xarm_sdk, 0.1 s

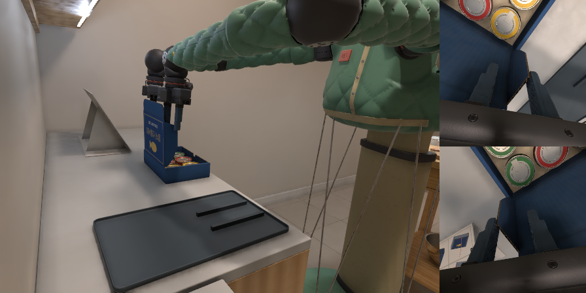R 840 -272 1045, 8 -1 -100, 10 100 -1, 40. L 791 -66 1045, 7 5 -100, -55 83 1, 40. Base. Camera 904 800 1204, -30 -92 -25, -95 30 5
right.set_servo_cartesian([839.6, -271.7, 1044.9, -179.7, 4.9, 174.5])
right.set_gripper_position(309)
left.set_servo_cartesian([790.7, -66.3, 1044.6, 179.7, 5.1, -146.3])
left.set_gripper_position(308)
base.move(0.0, 0.0, 0.0)

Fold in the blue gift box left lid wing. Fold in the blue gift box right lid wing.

right.set_servo_cartesian([841.2, -278.1, 1050.8, -179.7, 4.8, 187.0])
right.set_gripper_position(308)
left.set_servo_cartesian([788.7, -59.8, 1050.8, 179.9, 4.6, -158.8])
